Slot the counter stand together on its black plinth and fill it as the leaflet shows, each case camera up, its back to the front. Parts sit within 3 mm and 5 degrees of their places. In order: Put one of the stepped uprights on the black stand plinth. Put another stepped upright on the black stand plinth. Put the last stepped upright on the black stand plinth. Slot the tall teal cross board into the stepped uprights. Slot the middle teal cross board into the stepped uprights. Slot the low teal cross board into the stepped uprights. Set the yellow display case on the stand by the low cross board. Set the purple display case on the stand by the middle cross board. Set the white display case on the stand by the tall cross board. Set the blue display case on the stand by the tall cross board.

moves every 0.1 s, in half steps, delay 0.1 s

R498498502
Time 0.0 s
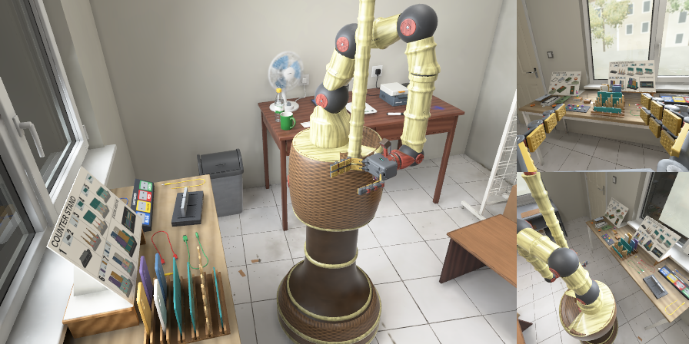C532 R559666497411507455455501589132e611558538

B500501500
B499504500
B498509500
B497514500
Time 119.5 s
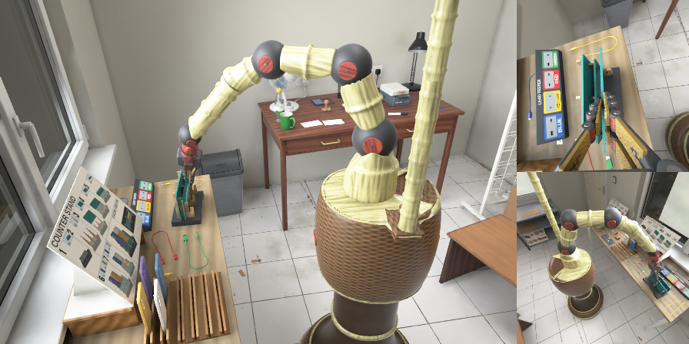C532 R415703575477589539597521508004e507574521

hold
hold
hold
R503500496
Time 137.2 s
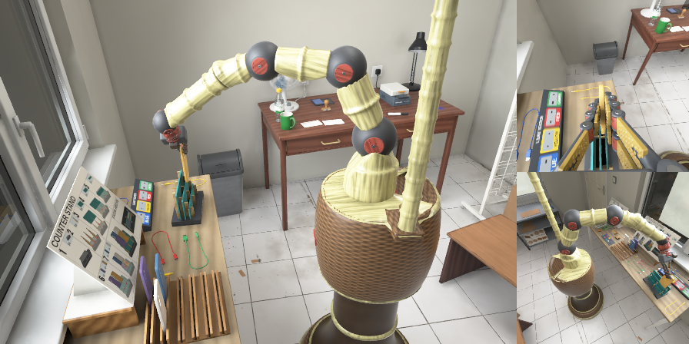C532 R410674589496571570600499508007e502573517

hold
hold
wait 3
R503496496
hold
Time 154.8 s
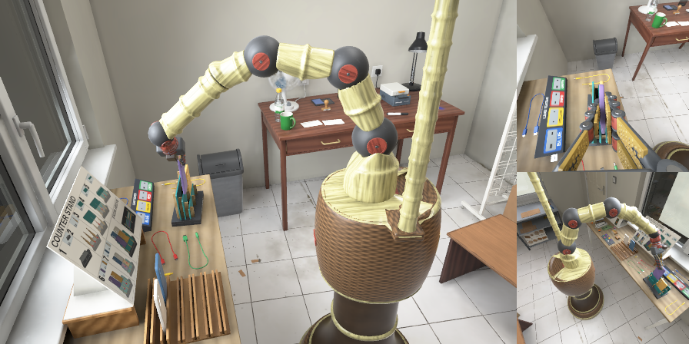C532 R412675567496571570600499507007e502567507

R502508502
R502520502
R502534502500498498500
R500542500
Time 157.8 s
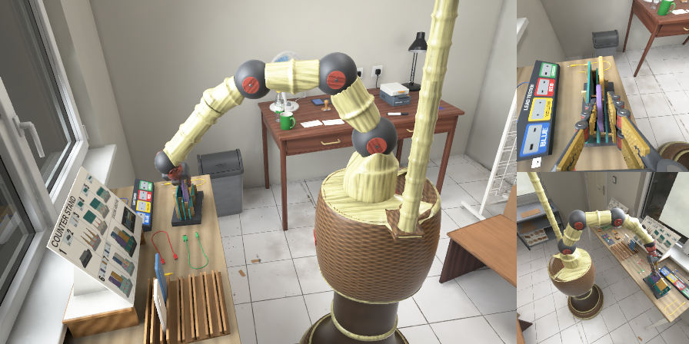C532 R411701567496571570600498508019e494583508

R498496500
R498498500
R498498500
hold
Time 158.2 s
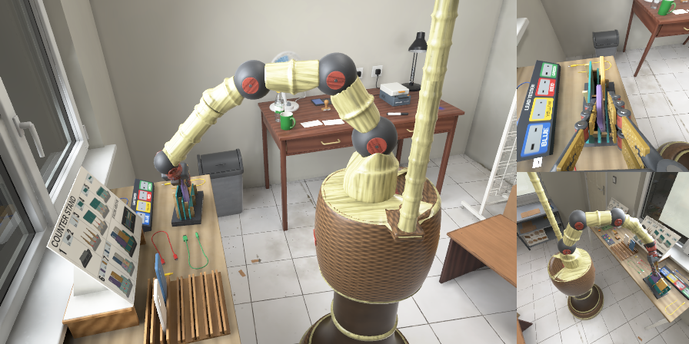C532 R410701567496571570600499508019e493584508

R500496500
hold
hold
hold
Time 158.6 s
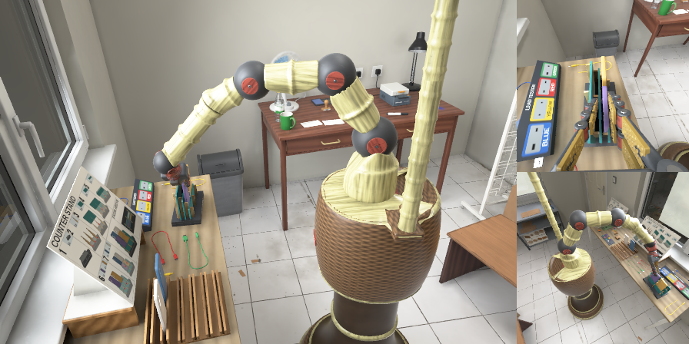C532 R410701567495571570600499508019e493584508

hold
hold
R506476481
R506456458
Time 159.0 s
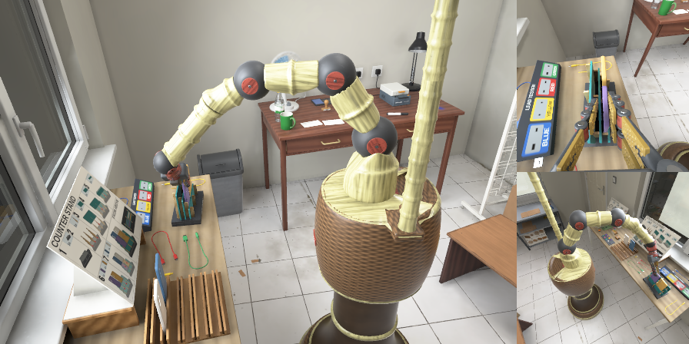C532 R410700567496571570600498508019e494583507

R505438442
R506440434500502500505
R507456420500500500500
R507478406
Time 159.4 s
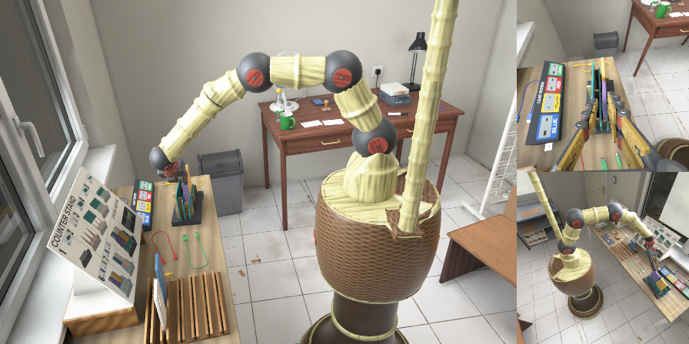C532 R411689554495571571600499508019e498575499

R509494398500498500500
R507496396500498500500
R509500394500498500500
R509500396500498500500
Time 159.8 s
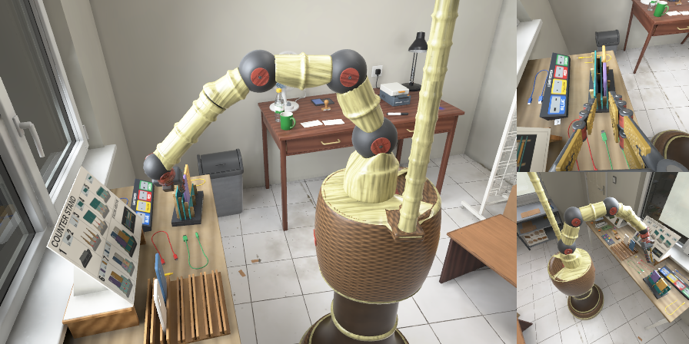C532 R412688531494571571600499510024e499573488

R509502396500496500500
R509500396
R509500396498498500500
R507498396498496500500
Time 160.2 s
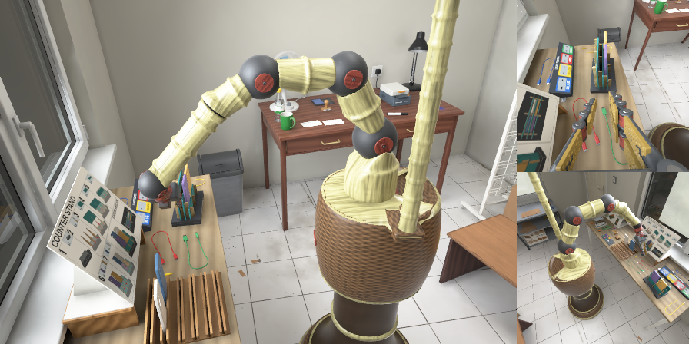C532 R414689508492570571599499512024e500574477

R507500398
R509500398500498500500
R507500396500496500500
R507500396
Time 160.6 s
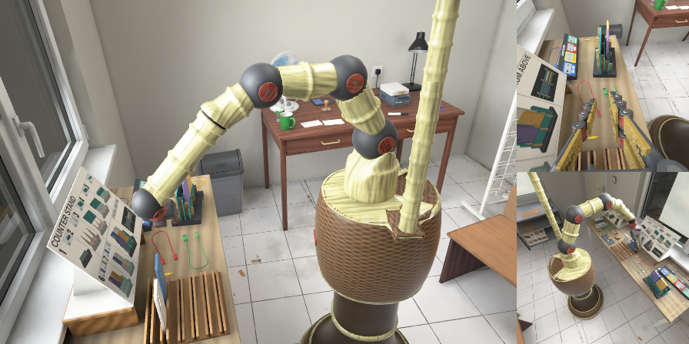C532 R415689485490570571599500515024e500577465

R509500398498498500500
R509500398498498500500
R509500396498496502500
R507500396500496502500
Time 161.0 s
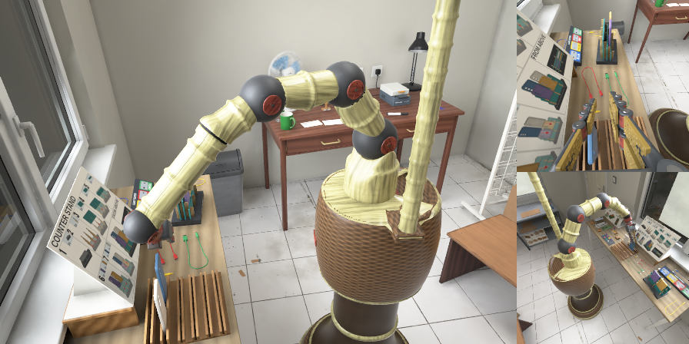C532 R416690463489570570599499517024e501581453

R509498398500496500500
R509500398
R507500398498496500500
R508500402
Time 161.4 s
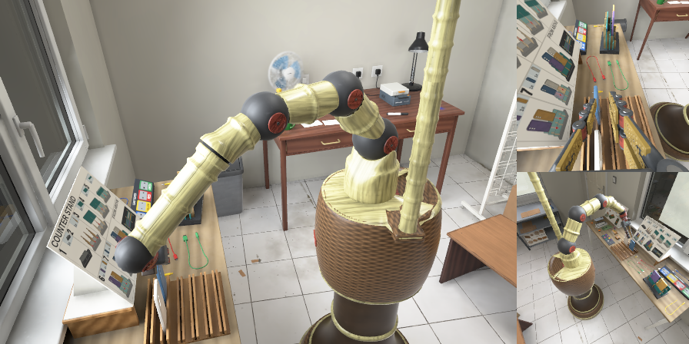C532 R417690439487570570598499519024e501589441

R507500418500496502500
R505498438
R505498462
R504496480
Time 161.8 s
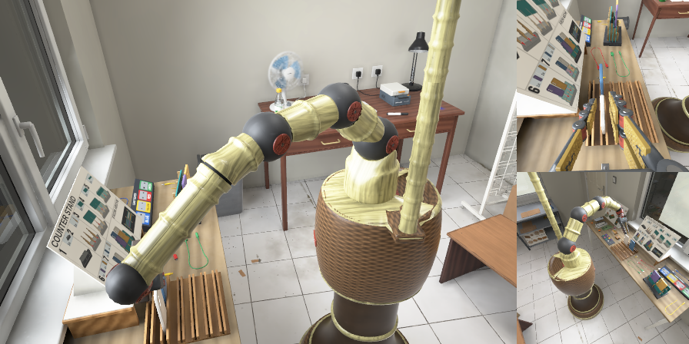C532 R418691423485570570598500521024e502595433

hold
hold
hold
hold
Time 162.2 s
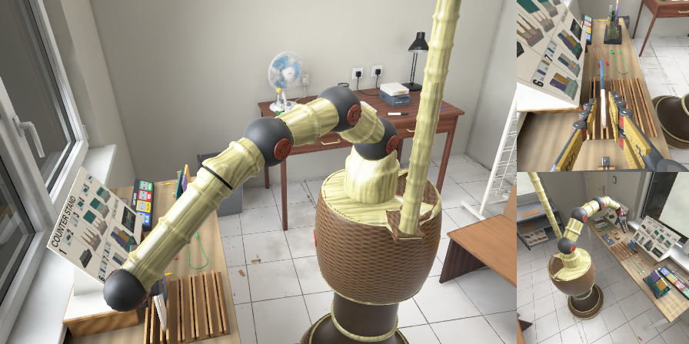C532 R418691421485570569598500521024e502595433

hold
Re500530502
R503496505
hold
hold
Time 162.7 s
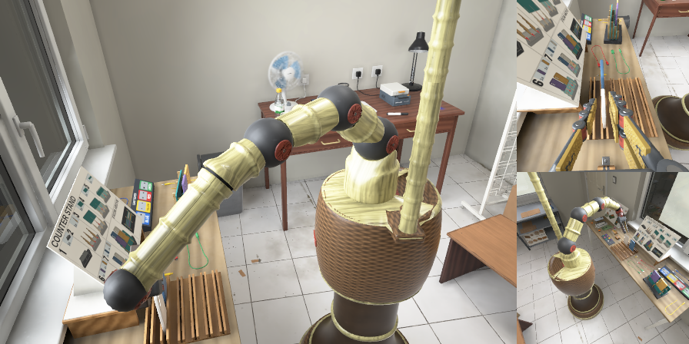C532 R418691421485570569598500521024e503596433

hold
R500520510
R498544520
R499556526
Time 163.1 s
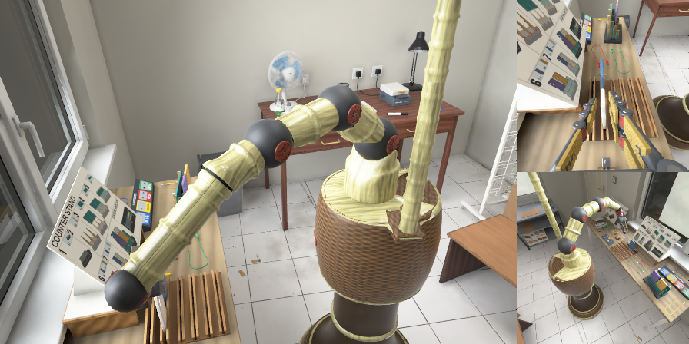C532 R418696423485570570598500521024e501598434

R500548522498498500500
R501532516
R502516513
R503506507
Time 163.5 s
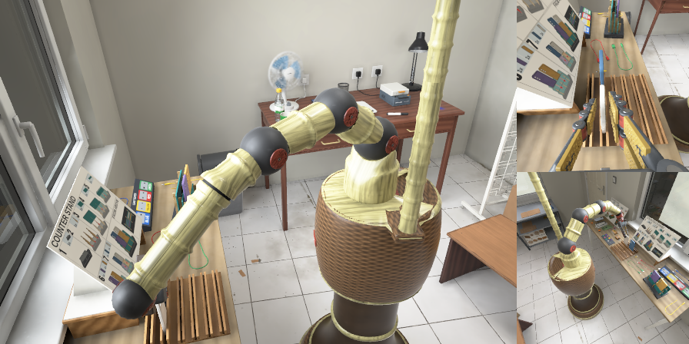C532 R417704426485571569598500522024e500602435

hold
hold
R502496502500500500482
hold
Re500524500
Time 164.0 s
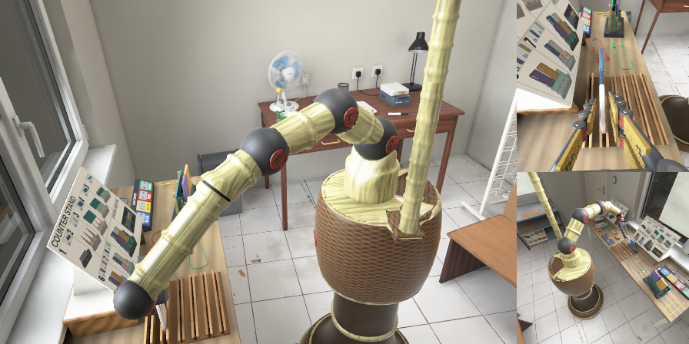C532 R417705426485571569598500522024e500602435

hold
hold
hold
hold
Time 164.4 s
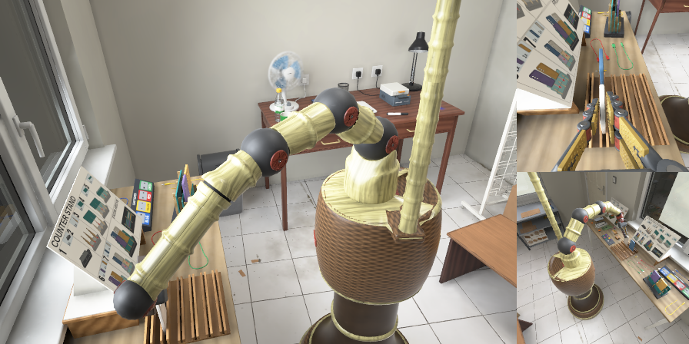C532 R417705426485571569598500522008e500603435

hold
hold
R502496502500500502497
hold
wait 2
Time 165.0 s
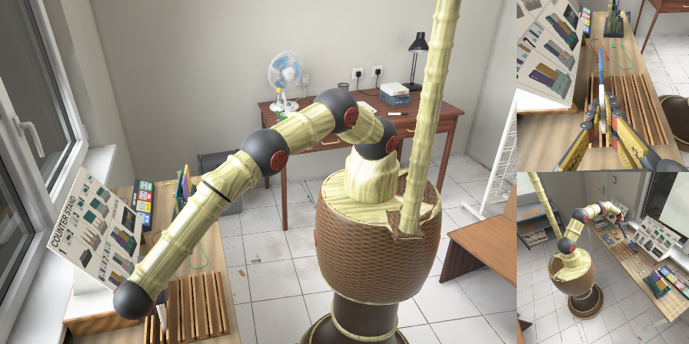C532 R417705426485571569598500521008e500603435

hold
hold
hold
R502468502
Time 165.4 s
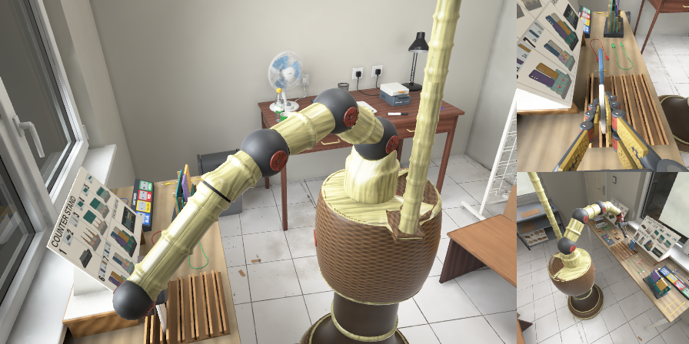C532 R417705426485571569598499521008e500603435

R502440502
R502416500
R502408502
R502398502
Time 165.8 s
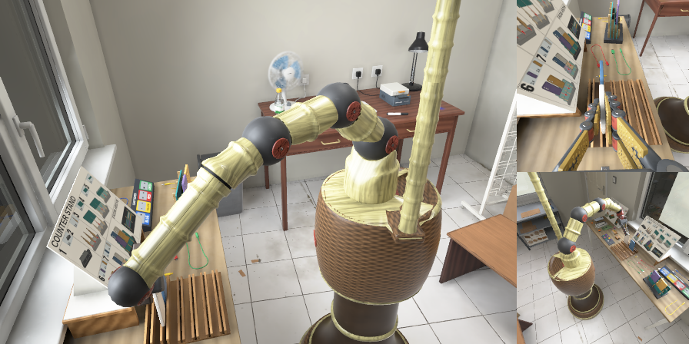C532 R417690426485571569598500522007e503593437

R501392504
R502388513
R500392524
R498400546500502498500
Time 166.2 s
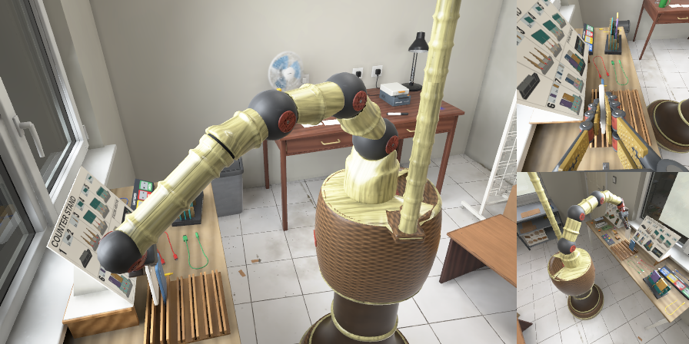C532 R417668429484571569598500522007e506579441

R496414564500504498500
R495436584
R495456597500504500500
R493476604500506500500
